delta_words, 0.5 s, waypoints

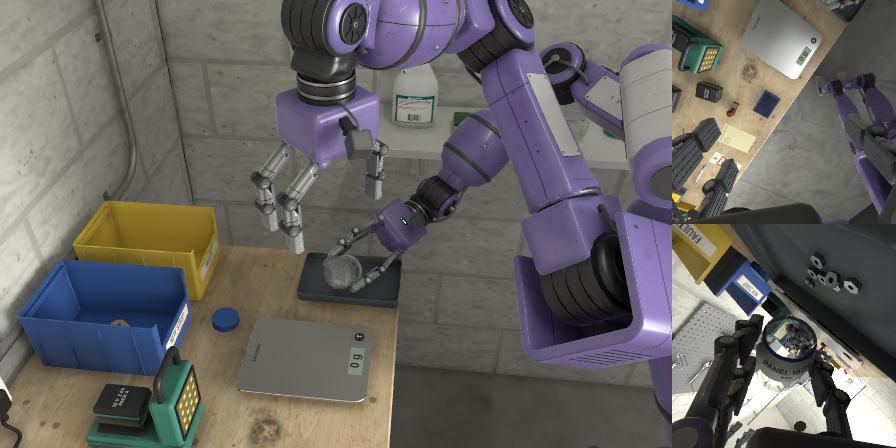R 10 757 871, -75 23 -62, 64 52 -57, 58. L -14 445 613, 0 100 0, 79 0 61, 128. Camera 836, -1 60 80, 100 1 0

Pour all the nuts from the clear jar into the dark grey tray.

R left 2 up 4 away 9 tipnear 11 cw 2 tipright 5 close 5 L right 0
